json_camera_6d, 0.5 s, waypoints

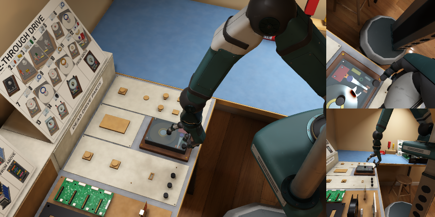R 60 97 1252, -54 28 79, 72 65 25, 49, tips 15 3 124, 15 90 125, 6 44 74. Base. Camera 1145, 0 -62 -79
{"arm": {"position": [0.060, 0.097, 1.252], "rotation": [0.444, -0.704, 0.554, 0.716, 0.650, 0.254], "gripper": 0.049, "thumb": [0.015, 0.003, 0.124], "index": [0.015, 0.090, 0.125], "middle": [0.006, 0.044, 0.074]}, "base": [0.000, 0.000, 0.000]}

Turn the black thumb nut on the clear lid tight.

{"arm": {"position": [0.059, 0.104, 1.260], "rotation": [0.447, -0.703, 0.553, 0.715, 0.653, 0.252], "gripper": 0.049, "thumb": [0.015, 0.003, 0.124], "index": [0.016, 0.091, 0.126], "middle": [0.006, 0.044, 0.074]}, "base": [0.000, 0.000, 0.000]}
